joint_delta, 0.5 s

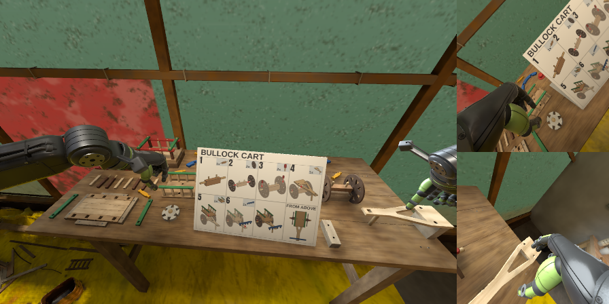R joints 54 70 -43 89 41 -96 77, 479 -564 158, 0 0 -100, 33 -95 0, 85, tips 15 -3 124, 23 96 125, 6 97 125, -10 40 66, -22 39 60. L joints 118 71 -112 124 78 -58 37, 444 249 210, 1 1 -100, -94 34 -1, 10, tips 15 -29 124, 15 -64 125, 6 -43 74, -10 -40 66, -22 -39 59. Torso joints 395. Base. Camera 108 7 581, 81 7 -58, 8 -100 0

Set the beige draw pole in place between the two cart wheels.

R540420478248418542528499t500500500i500500500m500500500r500500500l500500500 L500500500500500500500499t500499500i499501500m500500500r500500499l500500500 B500500500
